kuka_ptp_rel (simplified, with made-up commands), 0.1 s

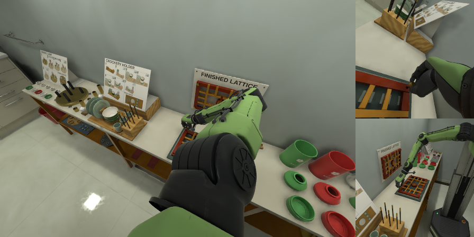R joints -48 71 78 -6 83, 269 -614 81, -1 -10 -99, 94 -35 2, 7, tips 15 35 124, 24 58 125, 6 56 126, -10 37 63. Torso joints 831. Base. Head -65 48. Camera 88 -72 804, 28 -61 -74, -91 -42 0

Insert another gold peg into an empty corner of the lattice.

GRIP(0.0)
SET_base({forward 3.1, left 0.0, turn_left -0.03})
